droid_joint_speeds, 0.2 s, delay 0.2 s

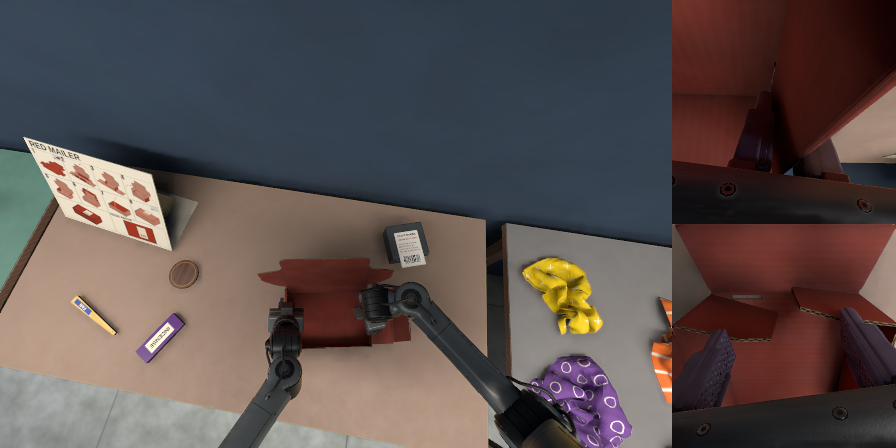R joints 3 18 -40 88 -55 -70 -7, 293 -92 87, -1 1 -100, -98 -21 0, 86. L joints -22 1 -27 82 34 -27 -3, 327 150 41, 56 14 -82, -3 99 15, 20. Torso joints 669. Base. Head 0 69. Camera 216 0 996, 36 0 -93, 0 -100 0

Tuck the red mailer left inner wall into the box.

[0.00, 0.00, 0.01, 0.01, -0.01, 0.00, 0.00, 0.08, 0.03, -0.01, 0.02, -0.11, -0.04, 0.07, 0.05, 0.81, -0.001, 0.000, 0.000, 0.00, 0.00, 0.00]
